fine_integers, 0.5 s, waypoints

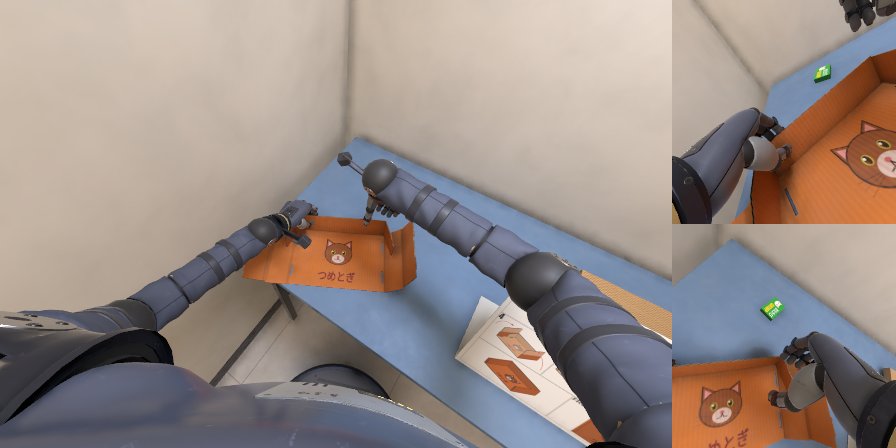R 562 3 144, -18 16 -97, 85 -47 -23, 52, tips 15 13 124, 21 80 126, 4 81 125, -13 81 122, -27 84 110. L 562 189 42, 25 -19 -95, -94 17 -29, 0, tips 17 -48 121, 20 -66 124, 3 -58 125, -12 -55 120, -28 -60 109. Base. Head 12 57. Camera 119 15 771, 53 11 -84, 21 -98 0
56196,344,14400,-25054,-14724,1014,5212,1463,1342,12446,2117,8042,12557,414,8066,12539,-1252,8137,12182,-2736,8394,10951,56248,18891,4168,-19113,23482,-4800,0,1740,-4819,12148,2038,-6593,12388,283,-5765,12545,-1198,-5493,12011,-2771,-6001,10915,0,0,0,2094,10002

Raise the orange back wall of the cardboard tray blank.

58755,304,12875,-22488,-19180,321,5865,1471,1032,12441,2114,8295,12559,416,8319,12538,-1249,8400,12179,-2722,8603,10945,56213,18906,6819,-19680,23425,-4324,3191,1516,-2715,12366,2085,-7858,12500,358,-6773,12517,-1200,-6726,12114,-2769,-7008,10916,1,1,3,2086,9996
